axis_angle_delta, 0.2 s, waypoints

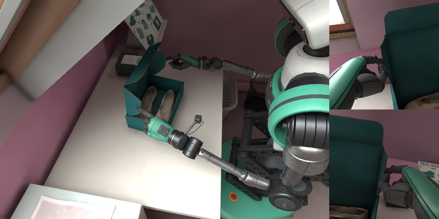R 552 -143 835, 67 50 -55, 69 -17 70, 0, tips 33 78 94, 28 110 122, 6 40 64, -10 38 59, -22 37 55. L 545 156 830, 70 -46 -55, -68 -18 -71, 0, tips 32 -78 94, 28 -110 121, 5 -40 64, -10 -37 59, -22 -37 54. Base. Camera 299 611 1539, 22 -58 -78, -94 -34 -2

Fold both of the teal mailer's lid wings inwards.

right position: -0.8 1.4 1.0; rotation: -0.03 0.03 1.00 5.6; gripper: 0.0; thumb: 0.0 0.0 0.0; index: 0.3 -0.2 0.1; middle: 0.0 0.0 0.0; ring: 0.0 0.0 0.0; little: 0.0 0.0 0.0
left position: -0.7 -1.5 1.0; rotation: 0.08 0.03 -1.00 5.9; thumb: 0.0 0.0 0.0; index: 0.3 0.2 0.1; middle: 0.0 0.1 0.1; ring: 0.0 0.0 0.0; little: 0.0 0.0 0.0
base: 0.0 0.0 0.0
